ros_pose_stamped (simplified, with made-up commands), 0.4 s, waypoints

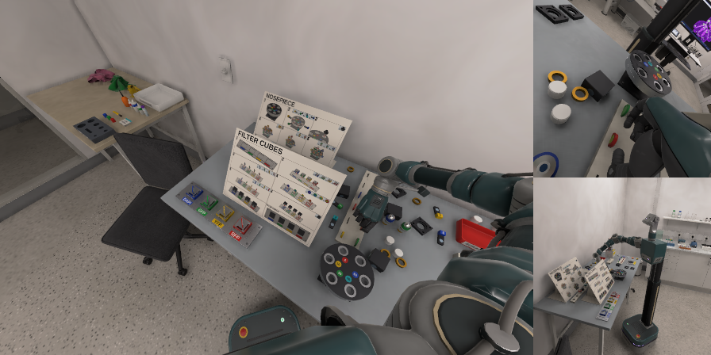R 324 -449 43, -1 -1 -100, -67 74 0, 20, tips 17 22 107, 17 72 108, 6 43 74, -10 40 66, -21 39 60. Base. Head -14 51. Camera 127 -25 679, 61 -15 -78, -24 -97 0
pose: {position: {x: 0.3241, y: -0.4494, z: 0.0431}, orientation: {x: 0.362, y: -0.932, z: 0.002, w: 0.004}}
gripper: {position: 0.0200}
thumb: {thumb_x: 0.0168, thumb_y: 0.0224, thumb_z: 0.1066}
index: {index_x: 0.0166, index_y: 0.0716, index_z: 0.1081}
middle: {middle_x: 0.0063, middle_y: 0.0432, middle_z: 0.0738}
ring: {ring_x: -0.0100, ring_y: 0.0399, ring_z: 0.0660}
little: {little_x: -0.0211, little_y: 0.0392, little_z: 0.0597}
base: {forward: 0.0000, left: 0.0000, turn_left: 0.000}
head: {pan: -0.244, tilt: 0.890}

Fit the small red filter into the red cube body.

pose: {position: {x: 0.3206, y: -0.4448, z: 0.0334}, orientation: {x: 0.361, y: -0.932, z: 0.003, w: 0.004}}
thumb: {thumb_x: 0.0161, thumb_y: 0.0219, thumb_z: 0.1066}
index: {index_x: 0.0165, index_y: 0.0724, index_z: 0.1080}
middle: {middle_x: 0.0063, middle_y: 0.0432, middle_z: 0.0739}
ring: {ring_x: -0.0101, ring_y: 0.0398, ring_z: 0.0658}
little: {little_x: -0.0216, little_y: 0.0393, little_z: 0.0591}
base: {forward: 0.0000, left: 0.0001, turn_left: 0.000}
